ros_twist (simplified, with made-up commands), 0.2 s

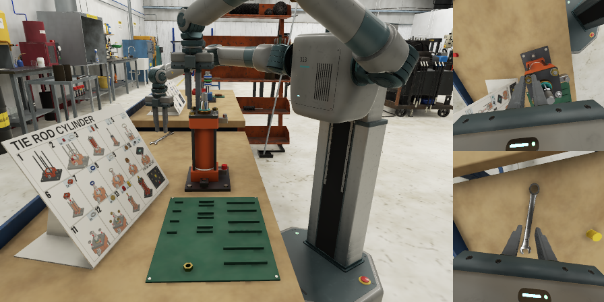R 483 -627 45, 0 0 -100, -66 76 0, 34. L 536 -141 249, 0 1 -100, -79 61 0, 16. Base. Camera 963 745 430, -50 -80 -33, -85 53 1

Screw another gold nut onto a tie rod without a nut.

right_twist: {linear: {x: 0.000, y: 0.000, z: 0.000}, angular: {x: 0.00, y: 0.00, z: 0.00}}
right_gripper: {position: 0.034}
left_twist: {linear: {x: 0.000, y: 0.000, z: 0.000}, angular: {x: 0.00, y: 0.01, z: -2.21}}
left_gripper: {position: 0.000}
cmd_vel: {linear: {x: 0.000, y: 0.000}, angular: {z: 0.00}}
